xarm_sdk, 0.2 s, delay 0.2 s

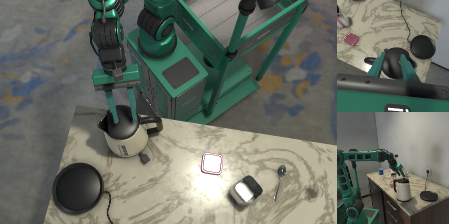R 607 282 251, 26 51 -82, 89 -46 -1, 46. Camera 685 613 1190, -20 -27 -94, -81 58 0
arm.set_servo_cartesian([607.2, 281.9, 251.2, -179.6, -35.0, 62.5])
arm.set_gripper_position(306)

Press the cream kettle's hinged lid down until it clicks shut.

arm.set_servo_cartesian([606.5, 282.7, 231.5, -179.8, -35.0, 62.5])
